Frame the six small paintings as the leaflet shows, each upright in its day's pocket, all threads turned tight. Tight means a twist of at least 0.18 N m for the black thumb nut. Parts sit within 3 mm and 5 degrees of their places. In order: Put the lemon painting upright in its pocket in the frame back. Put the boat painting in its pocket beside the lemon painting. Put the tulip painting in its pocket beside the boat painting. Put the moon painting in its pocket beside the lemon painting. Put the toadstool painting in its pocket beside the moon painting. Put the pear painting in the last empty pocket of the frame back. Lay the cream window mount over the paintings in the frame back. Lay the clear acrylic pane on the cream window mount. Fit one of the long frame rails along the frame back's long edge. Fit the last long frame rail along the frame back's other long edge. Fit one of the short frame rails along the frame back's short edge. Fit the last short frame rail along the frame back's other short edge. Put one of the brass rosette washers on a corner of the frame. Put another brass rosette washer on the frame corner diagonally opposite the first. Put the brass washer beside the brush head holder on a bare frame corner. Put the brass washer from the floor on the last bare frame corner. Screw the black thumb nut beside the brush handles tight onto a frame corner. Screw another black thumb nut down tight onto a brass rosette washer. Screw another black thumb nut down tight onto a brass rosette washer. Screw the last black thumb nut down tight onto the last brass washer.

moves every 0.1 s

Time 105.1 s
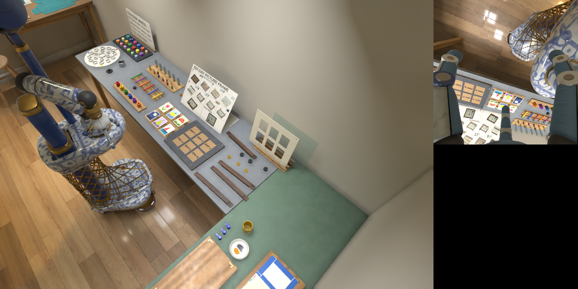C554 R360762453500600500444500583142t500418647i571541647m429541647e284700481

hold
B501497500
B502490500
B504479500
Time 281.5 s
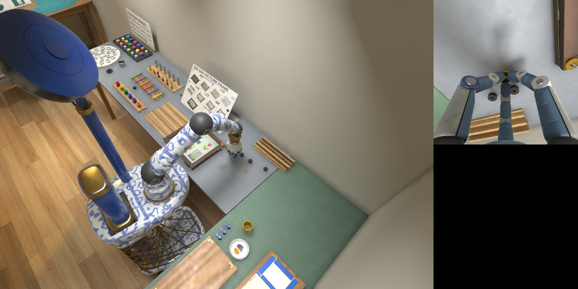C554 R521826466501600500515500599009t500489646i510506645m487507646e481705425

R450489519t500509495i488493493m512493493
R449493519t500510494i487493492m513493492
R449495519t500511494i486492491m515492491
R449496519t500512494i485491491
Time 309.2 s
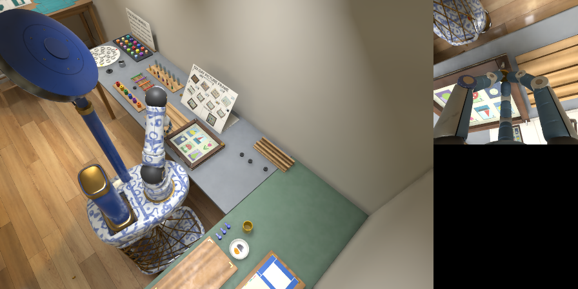C554 R418821507500600500515500599009t500485646i509505645m489507646e434699455

R499504499
R499506499
R499506498
R499505498
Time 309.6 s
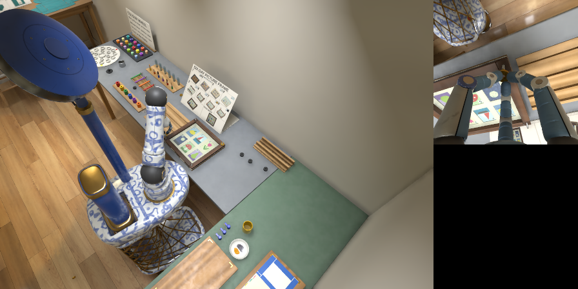C554 R418824507500600500515500599009t500485646i509505645m489507646e433700456

R499505499
R499505499
R500505500
R500505499
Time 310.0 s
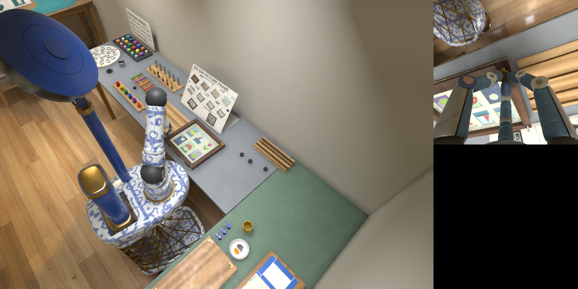C554 R417825507500600500515500599009t500485646i509505645m489507646e433701457

R500505499
R500505500
R500506500
R500506500
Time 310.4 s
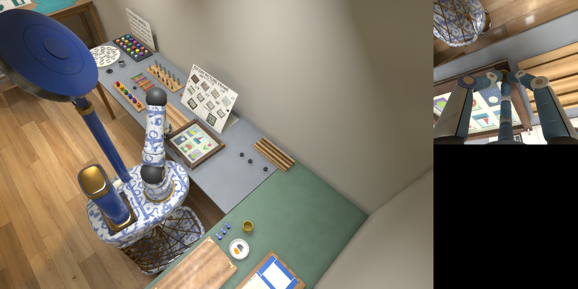C554 R417828507500600500515500599009t500485646i509505645m489507646e433702458

R500505500
R500505500
R500505500
R500505500
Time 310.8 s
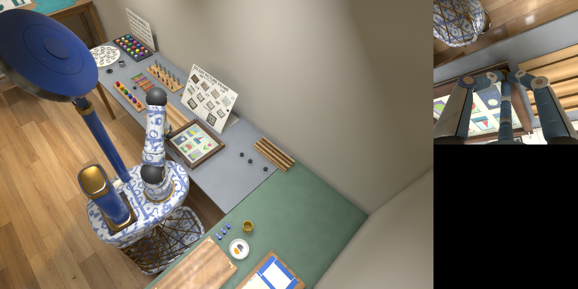C554 R417830507500600500515500599009t500485646i509505645m489507646e433703460

R500505500
R500506500
R500506500
R500500500t500513493i484491489m516490489
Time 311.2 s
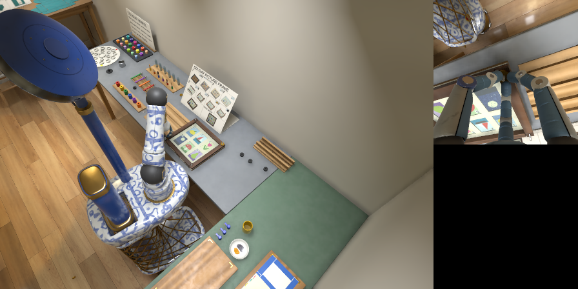C554 R417832506500600500515500599009t500486645i509506645m489507646e433704461

Ri483490488m517489488
hold
hold
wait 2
R500500500500502500500i484490488
